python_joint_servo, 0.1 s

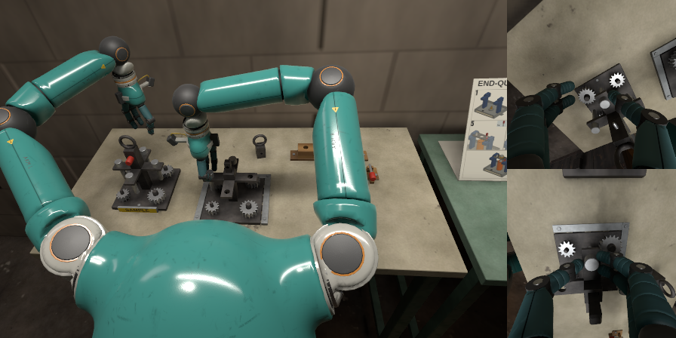R joints 142 35 -85 101 112 -83 93, 403 69 974, 7 0 -100, 100 0 7, 18, tips 0 -20 145, 12 15 146, -12 16 146. L joints 132 76 -88 84 -70 98 -89, 558 292 1016, 0 0 -100, -58 -81 0, 48, tips 0 33 145, 12 -32 147, -12 -32 147. Torso joints 378. Base. Camera -199 -137 1571, 71 10 -70, 7 -100 -7
right.servo_j([2.477, 0.617, -1.479, 1.756, 1.952, -1.449, 1.632])
right.gripper.move(0.018)
right.move_thumb(0.000, -0.020, 0.145)
right.move_index(0.012, 0.015, 0.146)
right.move_middle(-0.012, 0.016, 0.146)
left.servo_j([2.304, 1.328, -1.532, 1.460, -1.228, 1.707, -1.554])
left.gripper.move(0.048)
left.move_thumb(0.000, 0.033, 0.145)
left.move_index(0.012, -0.032, 0.147)
left.move_middle(-0.012, -0.032, 0.147)
torso.move(0.378)
base.move(0.000, 0.000, 0.000)

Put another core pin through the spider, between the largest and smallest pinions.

right.servo_j([2.496, 0.625, -1.458, 1.736, 1.977, -1.479, 1.617])
right.gripper.move(0.032)
right.move_thumb(0.000, -0.026, 0.145)
right.move_index(0.012, 0.023, 0.146)
right.move_middle(-0.012, 0.023, 0.146)
left.servo_j([2.304, 1.328, -1.532, 1.461, -1.228, 1.707, -1.554])
left.gripper.move(0.049)
left.move_index(0.012, -0.033, 0.147)
left.move_middle(-0.012, -0.033, 0.147)
